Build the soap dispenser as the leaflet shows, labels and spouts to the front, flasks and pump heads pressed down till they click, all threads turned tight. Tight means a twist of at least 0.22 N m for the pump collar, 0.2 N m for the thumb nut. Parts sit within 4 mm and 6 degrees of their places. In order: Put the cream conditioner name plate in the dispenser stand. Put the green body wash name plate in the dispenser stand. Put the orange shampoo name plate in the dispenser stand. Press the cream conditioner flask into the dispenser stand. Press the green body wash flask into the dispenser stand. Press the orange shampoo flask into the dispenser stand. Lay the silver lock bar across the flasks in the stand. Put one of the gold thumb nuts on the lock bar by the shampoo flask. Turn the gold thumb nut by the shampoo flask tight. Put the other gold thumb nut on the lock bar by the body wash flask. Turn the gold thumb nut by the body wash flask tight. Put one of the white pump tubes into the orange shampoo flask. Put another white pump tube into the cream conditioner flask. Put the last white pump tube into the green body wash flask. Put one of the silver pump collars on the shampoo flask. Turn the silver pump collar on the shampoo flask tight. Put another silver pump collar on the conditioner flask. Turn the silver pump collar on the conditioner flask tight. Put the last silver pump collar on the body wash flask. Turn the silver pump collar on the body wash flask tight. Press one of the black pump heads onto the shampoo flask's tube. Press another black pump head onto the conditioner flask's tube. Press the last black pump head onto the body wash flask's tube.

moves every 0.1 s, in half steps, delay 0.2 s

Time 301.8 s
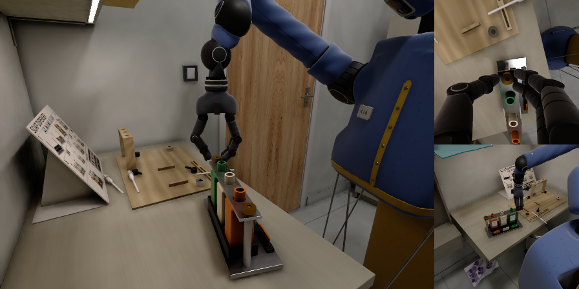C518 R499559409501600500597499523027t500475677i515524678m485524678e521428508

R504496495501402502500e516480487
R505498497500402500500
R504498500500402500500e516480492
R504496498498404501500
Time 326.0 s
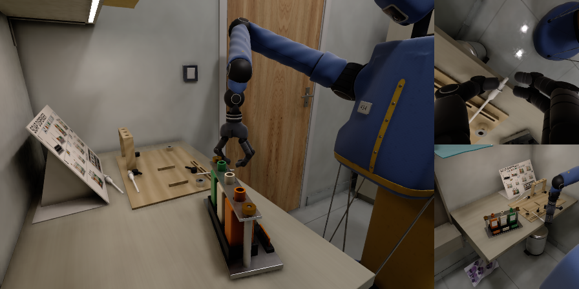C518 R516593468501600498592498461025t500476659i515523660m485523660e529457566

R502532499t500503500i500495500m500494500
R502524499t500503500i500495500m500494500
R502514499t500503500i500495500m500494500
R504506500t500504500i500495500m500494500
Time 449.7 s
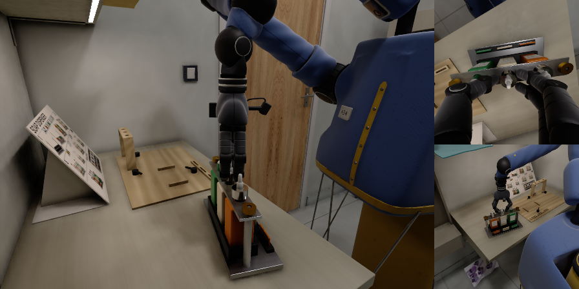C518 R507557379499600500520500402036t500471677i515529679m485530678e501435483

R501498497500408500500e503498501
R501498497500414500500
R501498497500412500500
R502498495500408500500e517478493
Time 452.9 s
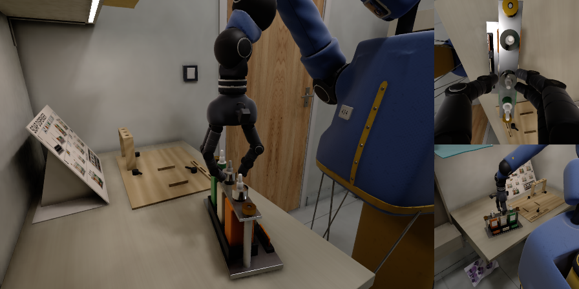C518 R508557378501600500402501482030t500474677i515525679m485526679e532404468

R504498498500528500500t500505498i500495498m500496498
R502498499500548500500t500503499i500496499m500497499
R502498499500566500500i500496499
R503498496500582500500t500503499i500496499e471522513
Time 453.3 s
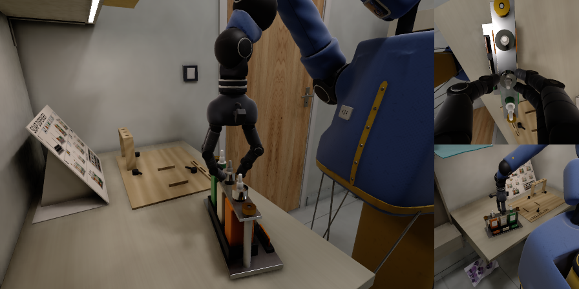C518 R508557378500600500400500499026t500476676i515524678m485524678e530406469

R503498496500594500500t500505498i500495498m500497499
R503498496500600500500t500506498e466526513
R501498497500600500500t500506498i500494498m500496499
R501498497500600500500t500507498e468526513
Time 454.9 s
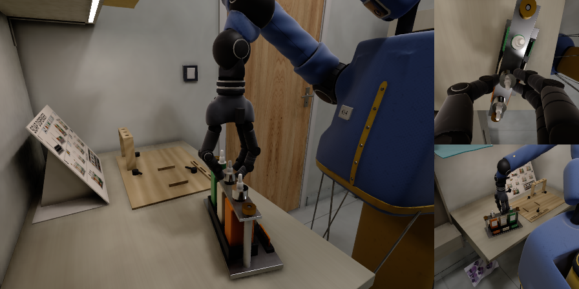C518 R506558378500600499597500525025t500476676i515522678m485523677e506428481

R504498503500596500500
R504498503500594500500e480526506
R504500500500594500500
R504498500500596500500e485524501
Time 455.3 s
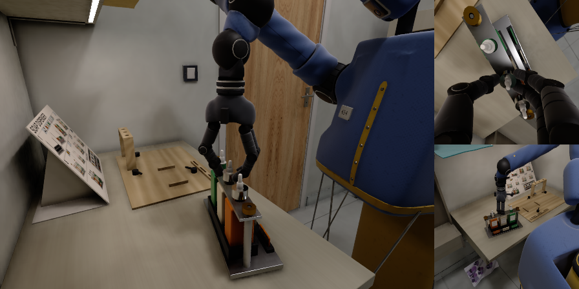C518 R507558379500600500588500453024t500476676i515522678m485523678e502434483

R504498500502596499500
R504498500502596499500
R504500500500596500500t500507497m500493498e483524502
R504500500500594500500
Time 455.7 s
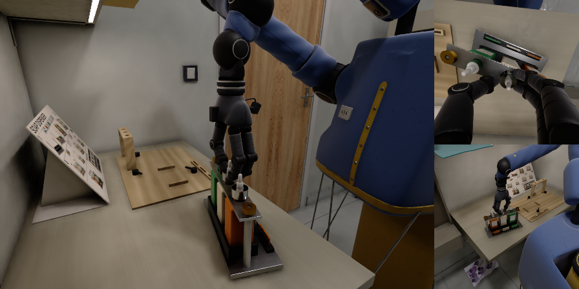C518 R507558379500600500535500406024t500476676i515523678m485524678e498439484

R506498499500596500500
R504500498500596500500e487526500
R504498498500592500500
R504498498502560499500
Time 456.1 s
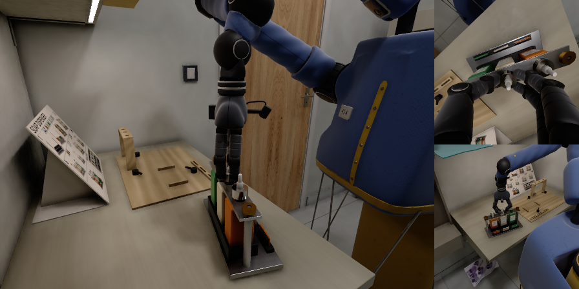C518 R507558379500600500464500407024t500477676i515523678m485524678e495444484

hold
hold
hold
R504498500500496500500t500504498i500497499m500497499e508486498
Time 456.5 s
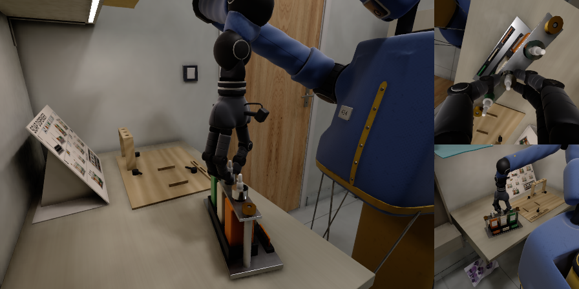C518 R507558379501600500434500425024t500476676i515523678m485524678e494446484

R504498500500488500500t500501500i500499500m500499500e517472498
R502496499501470502500t500499500i500501500m500501500e523462497
R502494499501450502500t500497500i500502500m500503500
R502494499500428500500t500496500i500503500m500504500e515474499
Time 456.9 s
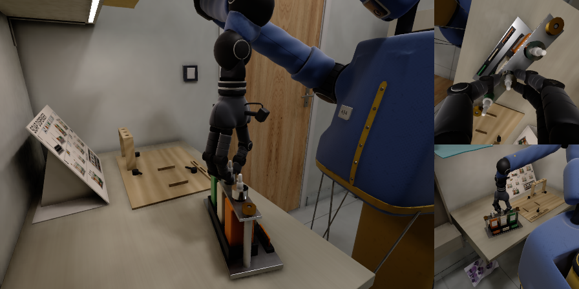C518 R508558379500600500439500421026t500476676i515524678m485524678e497440484

R500494500500412500500
R500494500500408500500i500502500m500502500e517476498
R501496497500410500500t500498500i500502500
R501496497501410502500t500498500e504496498
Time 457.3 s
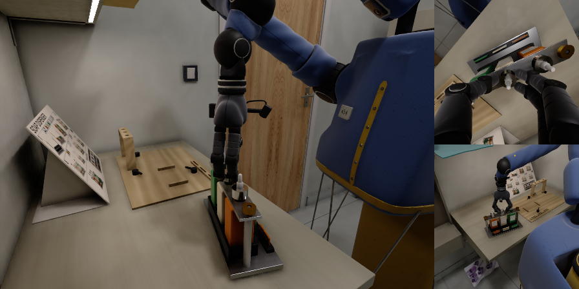C518 R507557379500600500490500400033t500472676i515527678m485528678e501434483

R501498497501408502500
R501498497500406500500
R501498497500406500500e515480494
R501498497501404502500
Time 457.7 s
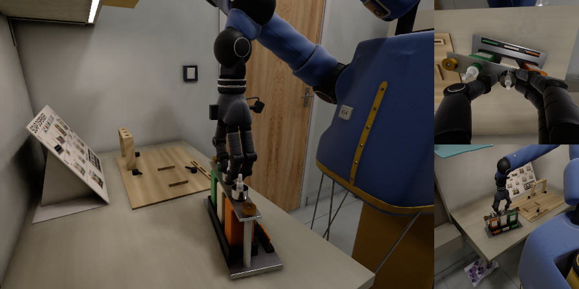C518 R507557379500600500556500417036t500470676i515528678m485529678e503432483

R503498496501404502500e519476490
R503498496500404500500
R501496497500400500500e520476491
R501498497500400500500
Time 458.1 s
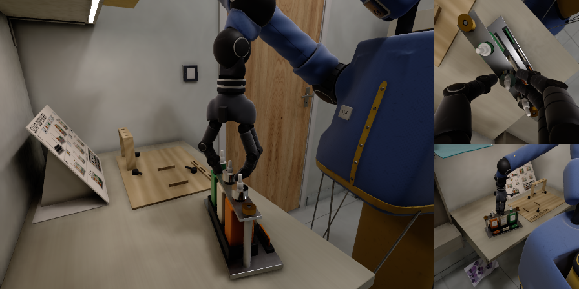C518 R507557378500600500597500475036t500470676i515528678m485529678e507427481

R503496496501400502500e522476490
R504498495501400502500
R504498495500402500500e524476490
R504498498500402500500
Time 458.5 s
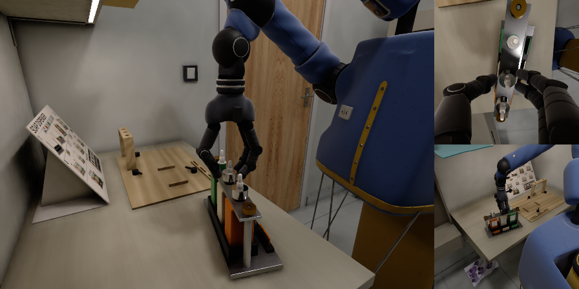C518 R507557378500600500588500548036t500470676i515529678m485529678e512421478

R504496498500402500500e524476490
R505498497500400500500
R505498497500400500500e526476489
R504498500500400500500
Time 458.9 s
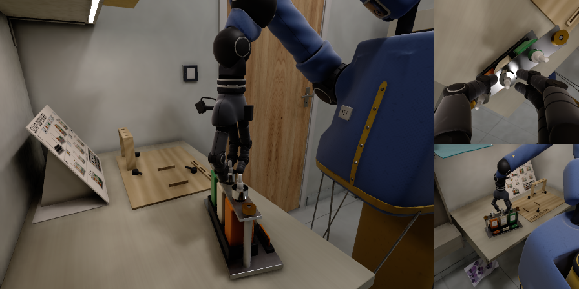C518 R507557378500600500531500595036t500470676i515529678m485529678e518415475

R504496500498400501500
R504498500498402501500e526478486
R504500500500402500500
R504500498501400502500
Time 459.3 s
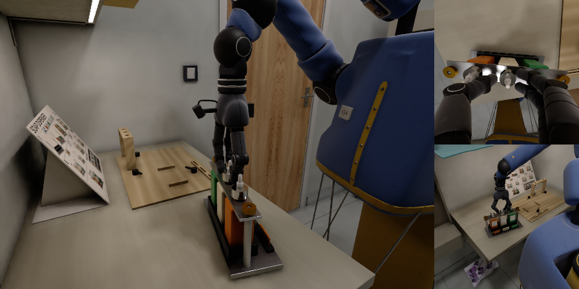C518 R508557378500600500457501590036t500470676i515529678m485529678e525409473

R502500499501400502500e531480481
R503500501500400500500
R504500503500400500500e530482479
R503500501500404500500
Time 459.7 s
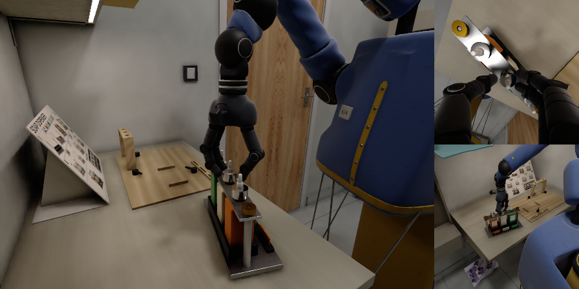C518 R508558378500600500407500537036t500470676i515529678m485529678e531405468

R502500499500436500500
R502498499500474500500
hold
R502498499
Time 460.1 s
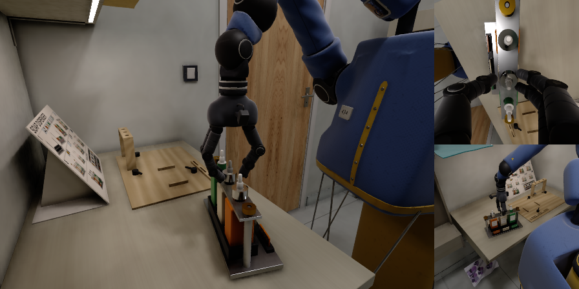C518 R508558378500600500402500481036t500470676i515529678m485529678e536402465

Rt500502500i500497500m500498500
Rt500504500i500495500m500496500
R504498498500504500500i500495500m500496500
R504498498500506500500t500504500i500495500m500496500
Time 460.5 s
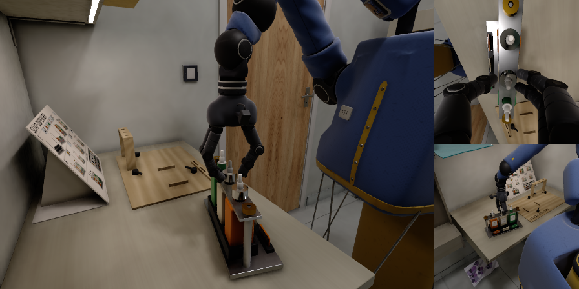C518 R508558378501600500402500480034t500471676i515527678m485528678e536402466

R502498499500508500500t500504500i500500499m500496500
R502498499500516500500t500501500i500498499m500499500
R504498498500524500500t500509497i500491497m500492498
R504498498501542502500t500519492i500483494m500485494e488510502
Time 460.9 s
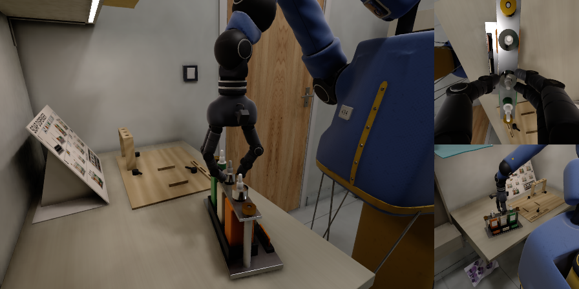C518 R508558378501600500401501486027t500475676i515525678m485525678e535402466

R504498498501562502500t500522490i500480493m500481493
R503498496500580500500t500524489i500479492m500481492e471520513
R501498497499592498500t500523490
R502498499500598500500i500480493m500482493e466524516
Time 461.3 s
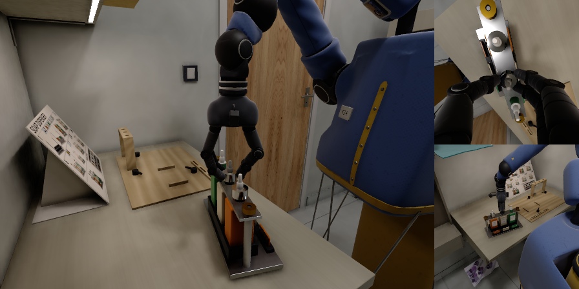C518 R508558378500600500403500523023t500478675i515523677m485523677e531405468

R502498499500600500500
R502498499500600500500e468524513
R502498499500598500500
R502498499502598499500
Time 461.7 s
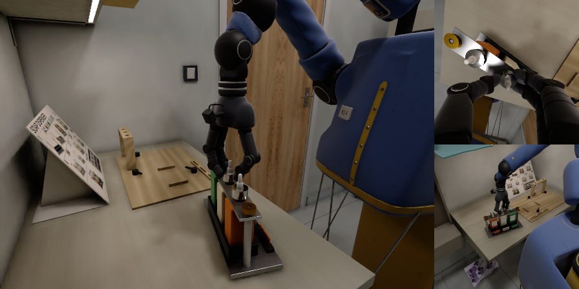C518 R507558378500600499443501582022t500478675i515522677m485522677e524410472

R502498499501598497500e468530513
R502498499500598500500
R503498501500598500500
R503498501500598500500e470528512
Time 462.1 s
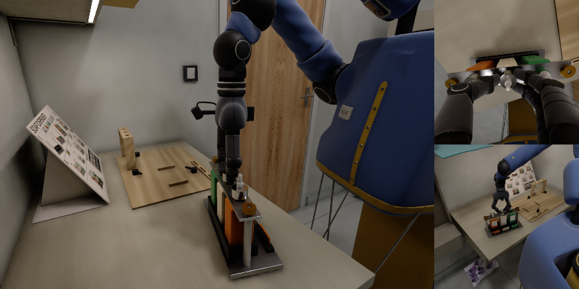C518 R507558377500600499514501599022t500477675i515522677m485522677e518416475

R503498501500598500500
R503498501500598500500e473528510
R503498501499598498500
R503498501499598498500e473528510
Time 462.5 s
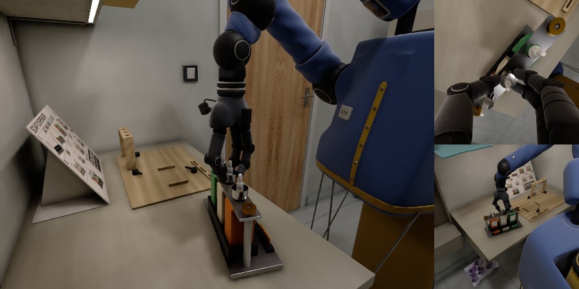C518 R506558378499600500577501564022t500477675i515522677m485522677e512421478

R503498501502598499500
R504498500502598499500
R505498502500598500500e476530510
R505498502500598500500
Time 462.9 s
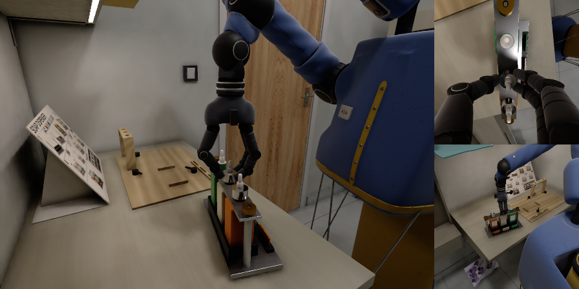C518 R506558378500600500600500495022t500477675i515522677m485522677e506427480

R504498500500598500500e480528509
R504498500500598500500
R504498500500596500500e480526509
R504498500500574500500
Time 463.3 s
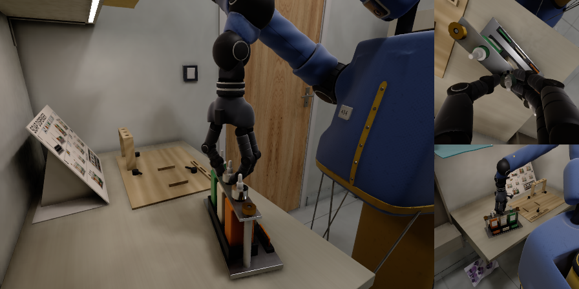C518 R507559379500600500571500429022t500477675i515522677m485522677e502433482

R504498500500546500500
R504498498500530500500
R504498498500526500500
R504498500500528500500e495506503
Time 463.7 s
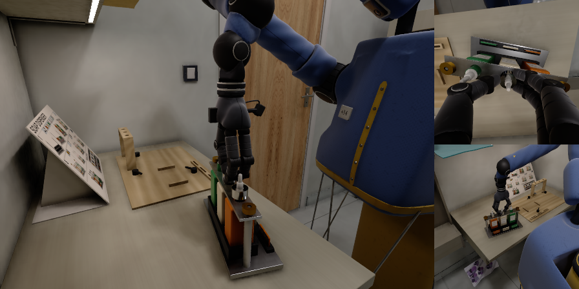C518 R507559379500600500529500404022t500478675i515522677m485522677e500436483

R504498500498528501500
R504498498498526501500
R504498498500526500500
R504498498500528500500
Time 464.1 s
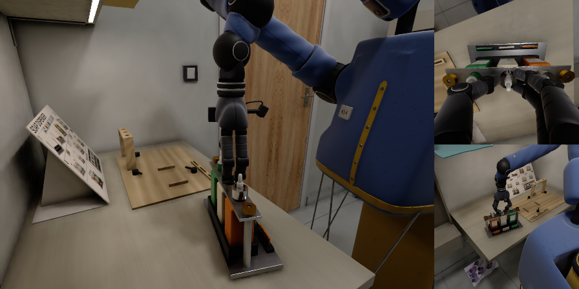C518 R507559379500600500509500400022t500478675i515522677m485522677e499438483

R504498498500528500500
R504498500501528502500e497506499
R504498498501528502500
R504498498500526500500
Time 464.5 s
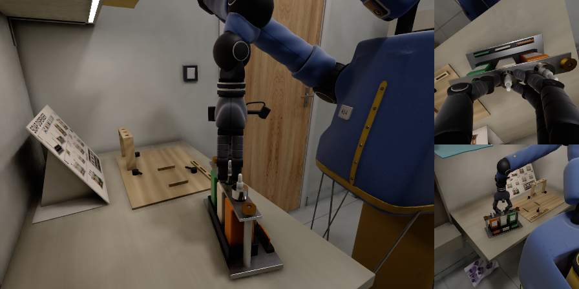C518 R507559379501600500488500401022t500478675i515522677m485522677e498439483

R504498498500526500500
R504498498500528500500
R504498498500528500500e496506502
R504498498500522500500
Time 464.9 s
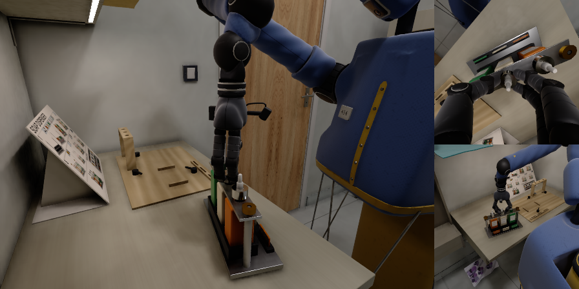C518 R507559379500600500468500405022t500478675i515522677m485522677e497441483

R503498501501516502500
R503498501501512502500
R502498499500510500500
R502498499500500500500i500483494m500481493
